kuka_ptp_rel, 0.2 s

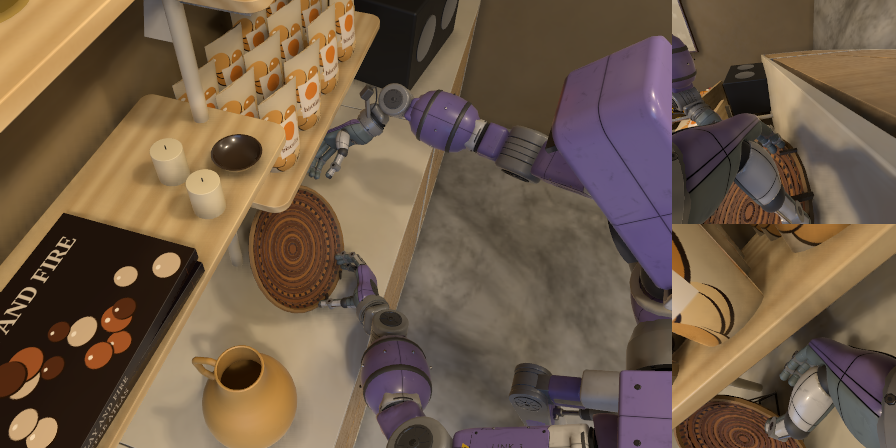R joints 85 38 -20 51 -95 63 -140, 708 -307 173, 16 91 -39, 81 -35 -47, 53, tips 15 13 124, 21 81 125, 4 81 125, -12 82 122. L joints 93 13 -99 74 -34 -21 34, 614 -129 29, 86 -13 -49, 11 99 -7, 89, tips 15 5 125, 21 -98 125, 4 -98 125, -12 -99 122. Torso joints 237. Camera 405 479 1074, 20 -58 -79, -95 -32 0

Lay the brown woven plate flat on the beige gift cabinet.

R: PTP_REL {A1 -0.01, A2 -0.04, A3 0.01, A4 -0.10, A5 0.02, A6 -0.03, A7 -0.09}
R: GRIP(53.8)
L: PTP_REL {A1 -0.18, A2 -0.06, A3 0.17, A4 -0.29, A5 -0.30, A6 0.22, A7 0.12}
L: GRIP(88.7)
